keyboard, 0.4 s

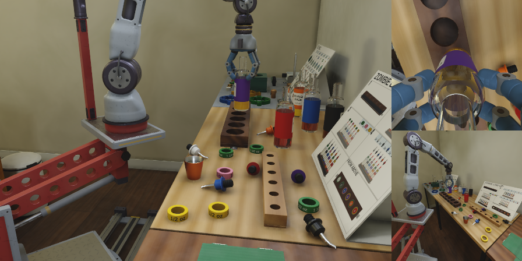R 171 198 1240, 1 100 1, 93 0 -38, 40, tips 19 -28 145, 18 28 146, -18 26 146, -18 -26 145. Base. Camera 400, 0 31 95, 100 1 0

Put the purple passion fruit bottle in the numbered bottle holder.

> a11 f8 s13 q9 x15 index 1 -1 -1 middle 1 0 0 ring 1 0 0
